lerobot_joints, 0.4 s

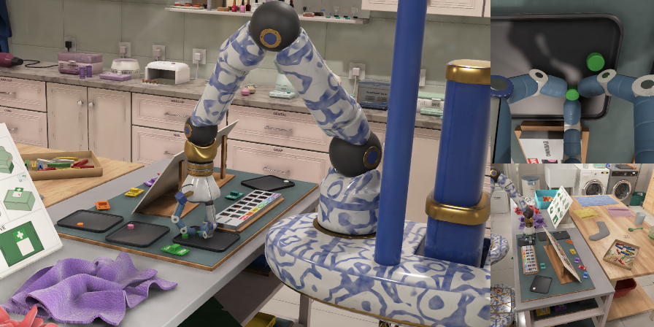R joints -58 34 -53 131 48 38 -1, 390 78 14, -1 1 -100, 87 -50 -1, 14, tips 0 -15 132, 13 7 132, -14 8 132. Torso joints 484. Base. Camera -312 1440 608, 39 -88 -26, -91 -41 4
{"j1.pos": -58.0, "j2.pos": 34.5, "j3.pos": -52.6, "j4.pos": 130.5, "j5.pos": 48.2, "j6.pos": 38.0, "j7.pos": -0.8, "grip.pos": 10, "thumb_x.pos": 0.0, "thumb_y.pos": -14.5, "thumb_z.pos": 132.4, "index_x.pos": 12.9, "index_y.pos": 7.5, "index_z.pos": 132.2, "middle_x.pos": -13.5, "middle_y.pos": 7.6, "middle_z.pos": 132.1, "t1.pos": 483.7, "forward.pos": 0.0, "left.pos": 0.0, "turn_left.pos": 0.0}

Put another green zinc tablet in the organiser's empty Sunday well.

{"j1.pos": -57.6, "j2.pos": 34.7, "j3.pos": -52.1, "j4.pos": 130.5, "j5.pos": 48.6, "j6.pos": 37.9, "j7.pos": -1.1, "grip.pos": 0, "thumb_x.pos": 0.0, "thumb_y.pos": -8.8, "thumb_z.pos": 129.6, "index_x.pos": 5.7, "index_y.pos": 3.0, "index_z.pos": 127.4, "middle_x.pos": -5.4, "middle_y.pos": 3.0, "middle_z.pos": 127.3, "t1.pos": 483.4, "forward.pos": -0.1, "left.pos": 0.0, "turn_left.pos": 0.0}
